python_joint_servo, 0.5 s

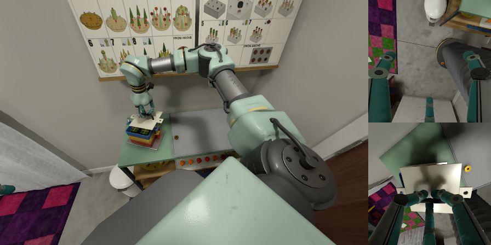R joints 98 34 -102 89 -114 94 26, 563 -182 191, 6 3 -100, -100 0 -6, 8, tips 0 -12 146, 10 6 147, -11 6 147. L joints 111 61 -86 124 -114 129 -60, 370 289 336, 0 0 -100, 19 -98 0, 142, tips 0 82 147, 71 -41 147, -71 -41 147. Torso joints 400. Base. Head -39 48. Camera 88 -49 634, 52 -42 -75, -63 -78 0
right.servo_j([1.712, 0.591, -1.786, 1.556, -1.983, 1.647, 0.458])
right.gripper.move(0.008)
right.move_thumb(0.000, -0.012, 0.146)
right.move_index(0.010, 0.006, 0.147)
right.move_middle(-0.011, 0.006, 0.147)
left.servo_j([1.945, 1.065, -1.495, 2.163, -1.998, 2.250, -1.041])
left.gripper.move(0.142)
left.move_thumb(0.000, 0.082, 0.147)
left.move_index(0.071, -0.041, 0.147)
left.move_middle(-0.071, -0.041, 0.147)
torso.move(0.400)
base.move(0.000, 0.000, 0.000)
head.move(-0.684, 0.837)

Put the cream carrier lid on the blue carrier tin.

right.servo_j([1.692, 0.508, -1.778, 1.471, -1.967, 1.631, 0.403])
right.gripper.move(0.000)
right.move_thumb(0.000, -0.010, 0.146)
right.move_index(0.009, 0.007, 0.146)
right.move_middle(-0.007, 0.003, 0.145)
left.servo_j([1.945, 1.066, -1.494, 2.165, -1.997, 2.250, -1.040])
